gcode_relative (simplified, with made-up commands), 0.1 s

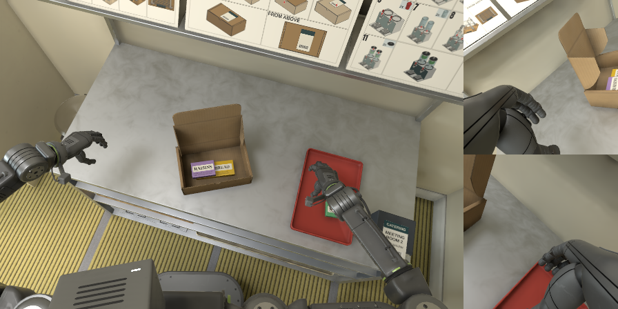R 450 -401 851, 9 13 -99, 100 -4 8, 67, tips 12 -1 105, 18 79 106, 4 79 105, -10 80 102, -23 78 90. L 491 231 952, 7 -23 -97, -87 46 -17, 39, tips 13 -13 104, 18 -65 105, 3 -66 106, -11 -66 103, -23 -68 92. Base. Camera 122 -133 1829, 39 -2 -92, 1 -100 2

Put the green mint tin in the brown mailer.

T1 G91 G1 X-11.5 Y-20.5 Z-1.0 A-0.1 B1.0 C-1.3 S67.2
T2 G91 G1 X0.0 Y0.0 Z0.0 A0.0 B0.0 C0.0 S39.6
